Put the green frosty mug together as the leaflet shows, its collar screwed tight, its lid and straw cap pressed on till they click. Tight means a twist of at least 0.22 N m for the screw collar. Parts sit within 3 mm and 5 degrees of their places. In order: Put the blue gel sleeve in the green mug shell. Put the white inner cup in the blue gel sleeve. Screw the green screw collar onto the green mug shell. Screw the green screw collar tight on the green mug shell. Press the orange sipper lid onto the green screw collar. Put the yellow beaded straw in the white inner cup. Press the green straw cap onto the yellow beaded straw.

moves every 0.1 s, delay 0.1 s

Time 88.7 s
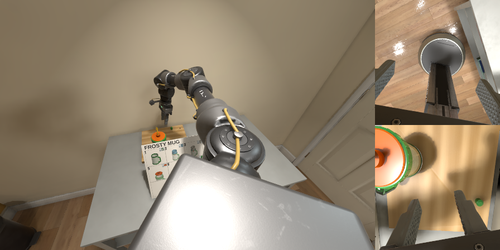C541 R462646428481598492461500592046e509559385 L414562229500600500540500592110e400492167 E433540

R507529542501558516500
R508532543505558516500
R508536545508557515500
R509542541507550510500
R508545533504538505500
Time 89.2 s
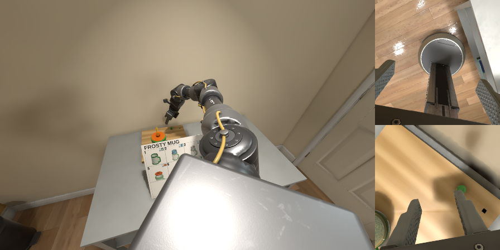C541 R466661447463590522551500586046e523572384 L414562229500600500540500592110e400492167 E433540

R504540520502522501500
R502530509
R500515503502502500500
hold
hold
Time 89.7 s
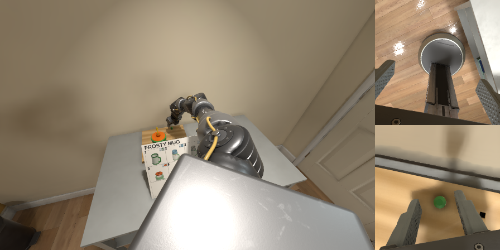C541 R469678456470588537578500562046e514586380 L414562229500600500540500592110e401492167 E433540

hold
hold
hold
hold
R499500500
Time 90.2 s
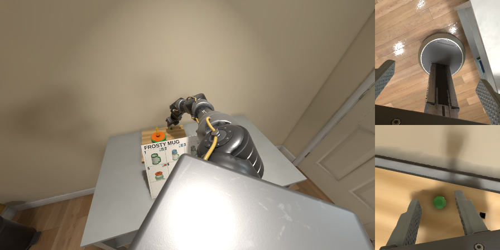C541 R468677456470587538578500562046e514586380 L414562229500600500540500592110e400492167 E433540

hold
hold
hold
R500506500
R501513499
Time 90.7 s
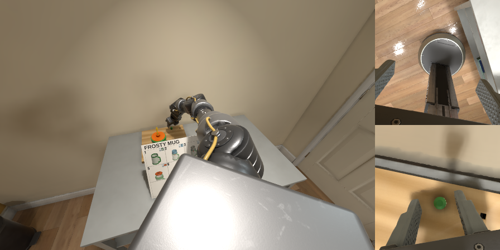C541 R468678457470587538578500562046e513586380 L414562229500600500540500592110e400492167 E433540

R501518499
R500518500
R499514500
R500510500500500500460
R500504500500500500460
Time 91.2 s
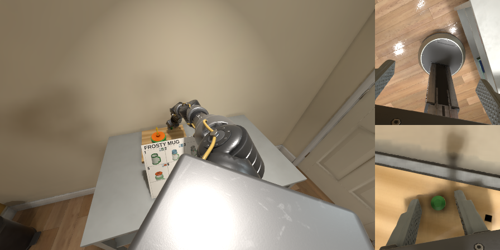C541 R468685456470587538578500562046e507593377 L414562229500600500540500592110e400492167 E433540

R500501500500500500460
R500500500500500500467
R500500500
hold
hold
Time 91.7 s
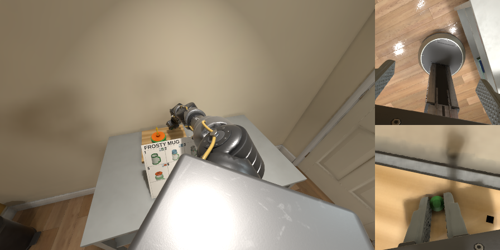C541 R468686457470587538578500563018e504595376 L414562229500600500540500592110e400492167 E433540

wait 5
R501500500
hold
hold
hold
R500490499500496500500
R498478497500491500500
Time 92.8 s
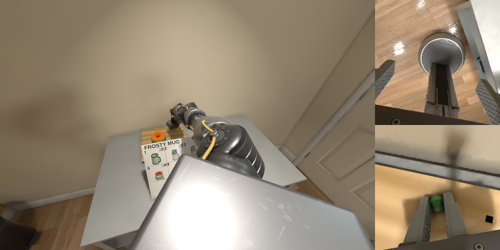C541 R468686457470587538578500562018e504595376 L414562229500600500540500592110e400492167 E433540

R496460490500480500500
R493449479499470500500e544450518
R491442466499459500500
R489443456499451500500
R487445449499445500500
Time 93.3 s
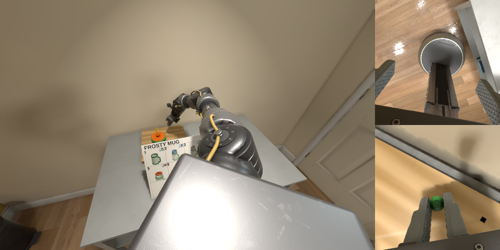C541 R466668450459588525551499586018e521577383 L414562229500600500540500592110e400492167 E433540

R487448447499443500500
R487450444499442500500
R487451442499443500500
R488452441498448500500e473468501
R488454441499454499500e476467499
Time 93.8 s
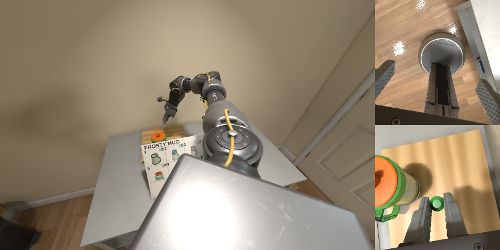C541 R460644425455588484464499593018e524561385 L414562229500600500540500592110e400492167 E433540

R489460444499464499500e487472500
R490471451499475499500e496482500
R493488465499487500500e503493499
R496502480499495500500
R498507492
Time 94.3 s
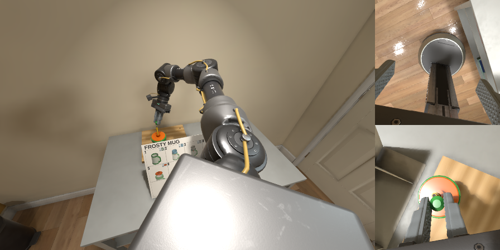C541 R455628402470588463422500562018e520551385 L414562229500600500540500592110e400492167 E433540

hold
hold
hold
hold
hold
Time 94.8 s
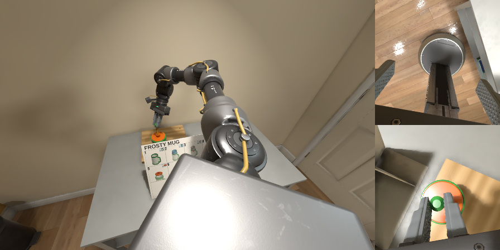C541 R455630400470587462421500562018e521552385 L414562229500600500540500592110e400492167 E433540

R500501500
R500503500
R500504499
R500505499
R500505499
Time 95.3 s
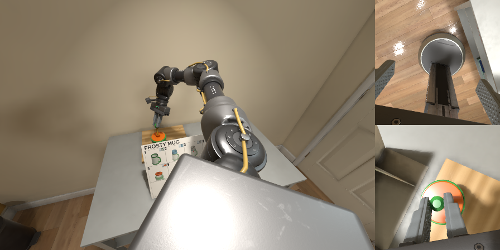C541 R454631399470587462421500562018e520552385 L414562229500600500540500592110e400492167 E433540

R500505499
R500505500
R500506500
R500506500
R500505500
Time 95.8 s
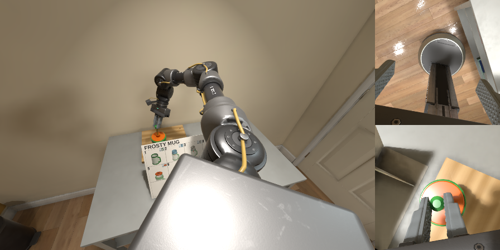C541 R454633399470587462421500562018e520553385 L414562229500600500540500592110e400492167 E433540

R500505500
R500507500
R501509500
R500500501
hold
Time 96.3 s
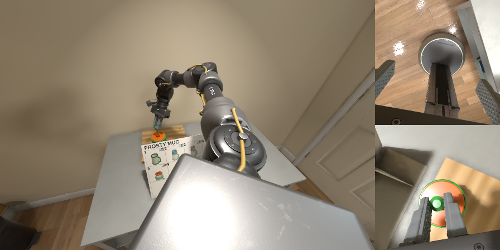C541 R454635400469587462421499562018e520554386 L414562229500600500540500592110e400492168 E433540

hold
hold
hold
hold
R500500499500500500518
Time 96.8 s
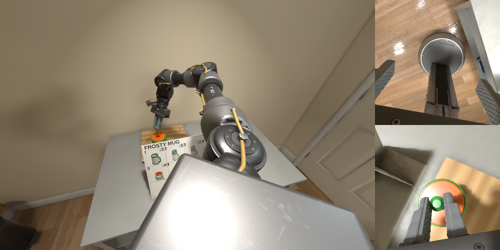C541 R454634400470587462421500562018e520554385 L414562229500600500540500592110e400492167 E433540

hold
hold
R501500500
hold
hold
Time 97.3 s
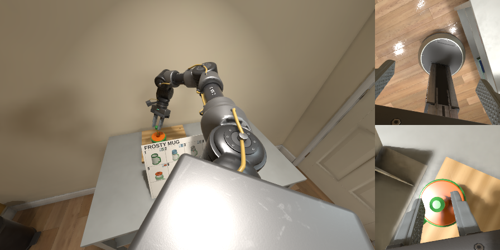C541 R454635399470587462421500562036e520554385 L414562229500600500540500592110e400492167 E433540

R500495500
R500485500
R499471500
R499457499
R500452499e501477498
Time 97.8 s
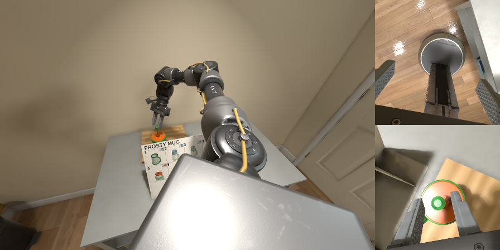C541 R455630399470587462422500562036e521552385 L414562229500600500540500592110e400492167 E433540

R500459499e501478498
R500472499e499483498
R500487499
hold
hold
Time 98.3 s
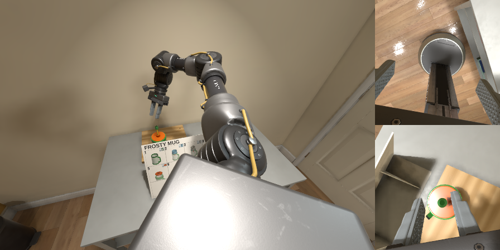C541 R454613399470587462421500562036e521544385 L414562229500600500540500592110e400492167 E433540

hold
hold
hold
hold
hold
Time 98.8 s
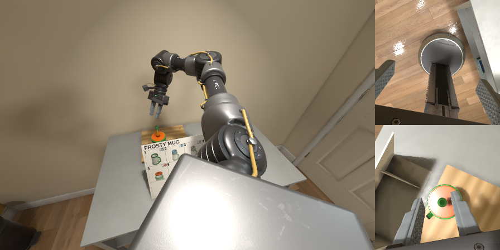C541 R454613399470587462421500562036e521544384 L414562229500600500540500592110e400492167 E433540

hold
hold
hold
hold
hold
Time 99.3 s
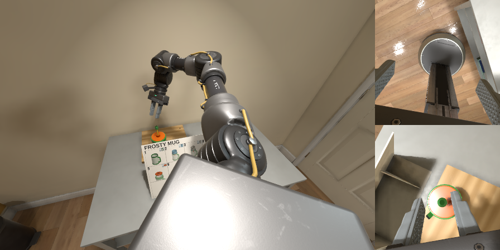C541 R454613399470587462421500562036e521544384 L414562229500600500540500592110e400492167 E433540

hold
hold
hold
hold
hold
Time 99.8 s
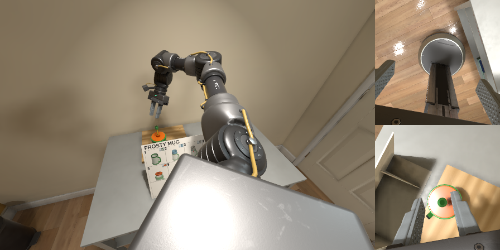C541 R454613399470587462421500562036e521544384 L414562229500600500540500592110e400492167 E433540

done
